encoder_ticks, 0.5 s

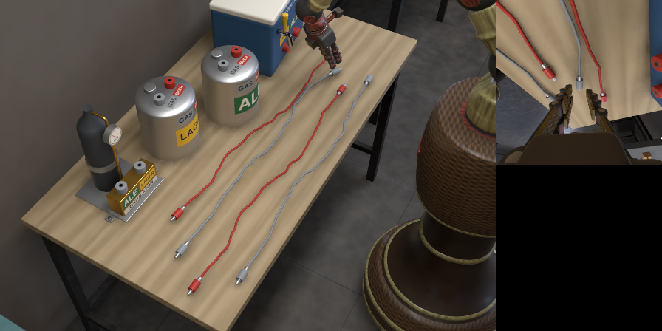R joints 15 40 11 99 -35 44 -41, 534 -253 88, -24 -35 -91, 82 -58 1, 30. Torso joints 249. Base. Camera 314 1349 1460, 19 -61 -77, -96 -29 -1
2223,2498,2178,3176,1647,2545,1580,30,249,0,0,2048

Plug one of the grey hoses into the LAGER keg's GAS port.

2231,2518,2178,3157,1657,2550,1584,39,249,0,0,2048
